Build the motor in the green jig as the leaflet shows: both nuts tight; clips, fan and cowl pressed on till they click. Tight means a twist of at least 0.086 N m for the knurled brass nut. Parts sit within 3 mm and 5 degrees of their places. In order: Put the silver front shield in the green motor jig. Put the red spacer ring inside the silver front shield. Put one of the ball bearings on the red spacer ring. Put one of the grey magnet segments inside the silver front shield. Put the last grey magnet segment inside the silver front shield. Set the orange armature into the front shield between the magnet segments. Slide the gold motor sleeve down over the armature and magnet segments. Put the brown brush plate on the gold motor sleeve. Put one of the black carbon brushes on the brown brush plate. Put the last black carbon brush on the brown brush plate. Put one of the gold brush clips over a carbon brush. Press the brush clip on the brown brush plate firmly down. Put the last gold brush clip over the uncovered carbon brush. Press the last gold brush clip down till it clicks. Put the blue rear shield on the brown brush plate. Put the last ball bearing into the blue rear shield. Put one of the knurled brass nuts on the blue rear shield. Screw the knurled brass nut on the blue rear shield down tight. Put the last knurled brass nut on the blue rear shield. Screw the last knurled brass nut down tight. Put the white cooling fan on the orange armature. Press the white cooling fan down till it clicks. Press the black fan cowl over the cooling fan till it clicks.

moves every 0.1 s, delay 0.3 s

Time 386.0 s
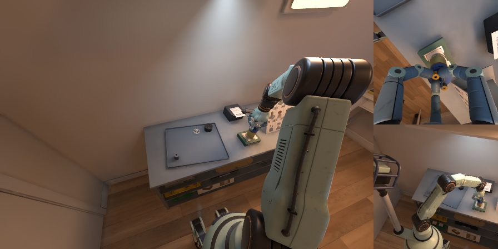C548 R601647379500600500566500575013t500486631i513507632m487507631e570536313

R500500500500544500500
R500500500500552500500i485492488m514491489
R500500500501554500500m514492489
R500500500501550500500i486492489m513492490
R500500500500531501500t500509494i487493490
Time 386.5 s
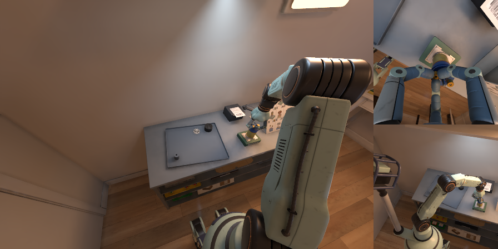C548 R601647379500600500595500531009t500488631i511506631m489507630e570537313

R500500500500511500500m512493491
Rt500508494
Ri488494491m511493492
Rt500506496i491495494m508495494
R500500500500498500500t500502499i497498498m503498498
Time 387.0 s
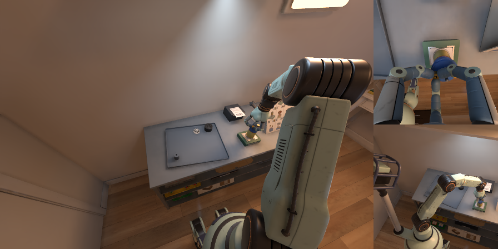C548 R601647379500600500596500474009t500488631i511506631m489507630e570537313

R500500500500495500500t500499500i501500500m499500500
R500501500500483500500i501501500m499501500
R500501500500469500500t500499500
R500500500499457500500
R500500500499449500500
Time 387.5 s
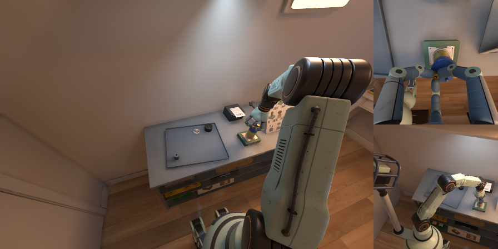C548 R601647379501600500598499480011t500487631i512506631m488507631e570536313

R500500500500446500500
R500500500500449500500i500499500
R500500500500468500500
hold
Rt500501499
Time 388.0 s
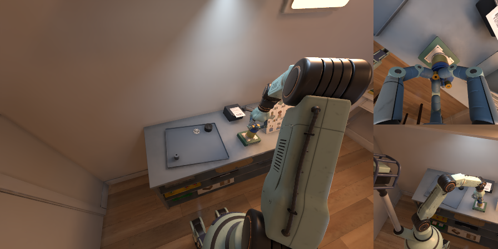C548 R601647379500600500578499562013t500486631i513507631m487508631e570536313

R500500500499500500500
Ri499500499m502500499
R500500500500500500500
hold
Rt500500501i498499499m501500500
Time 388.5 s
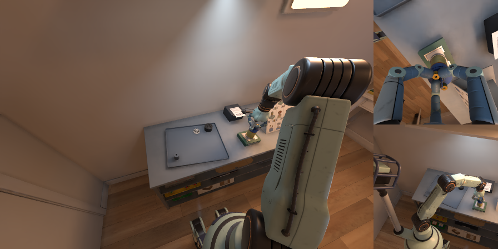C548 R601647379500600500566500575013t500486631i513506631m487507631e570537313

R500500500500501500500t500506497i491495494m508495495
R500500500500504500500t500511493i484492488m515492489
R500500500500517500500t500512492i483491487m516491487
R500500500500531500500i484491487m515491488
R500500500500544500500t500510493i484492488m515492489
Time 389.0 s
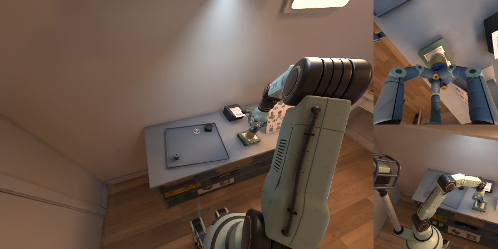C548 R601647379500600500567500575010t500488630i511506630m488506630e570536313

R500501500501551500500i485492488m514492489
R500501500501553500500t500509493i486493489m513493490
R500501500500550501500t500509494i487493490m512493491
R500501500500532500500t500508494
Ri488494491m511494492
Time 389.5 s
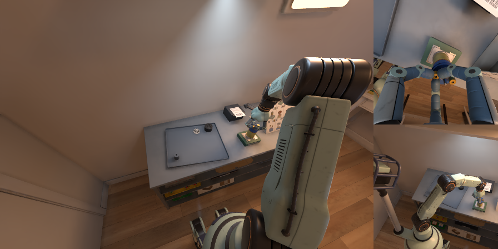C548 R601647379501600500599499512009t500488631i512506631m489506630e570536313

Rt500508495
hold
Rt500506496i491496494m508495494
R500501500500499501500t500502499i497498498m503498498
R500501500500496501500t500499500i501500500m499500500
R500501500500483500500i501501500m499501500
R500501500500468500500t500499500
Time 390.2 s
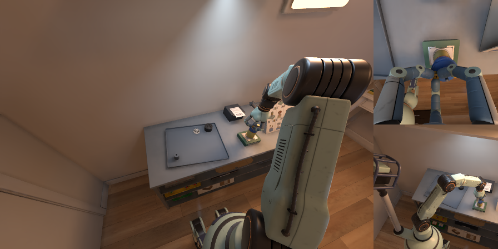C548 R601647379501600500597499474009t500488631i512506631m489506630e570537313

R500500500500456500500
R500500500500448500500i500499500
R500500500500446500500
R500500500500450500500
R500500500500469500500
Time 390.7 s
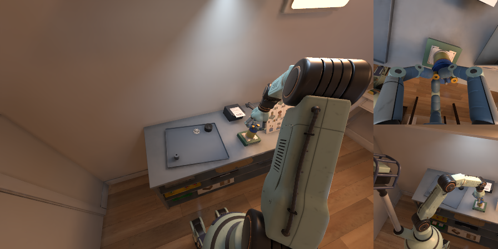C548 R601648379500600500599500517013t500486631i513507631m487507631e570537313

hold
hold
R500500500500500499500t500501499i499499499
Rm501500500
hold
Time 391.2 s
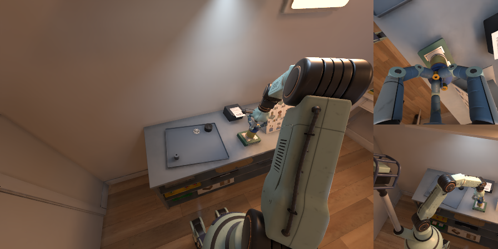C548 R601648379500600500566500575013t500486631i513506631m487507631e570536313

Rt500502502i501502502m499501502
R500500501500501500500t500503499i494498497m505497497
R500500501500504500500t500508495i487494491m513493491
R500501500500517501500t500512491i483490486m517490486
R500500500500531501500t500510492i486492489m515492488
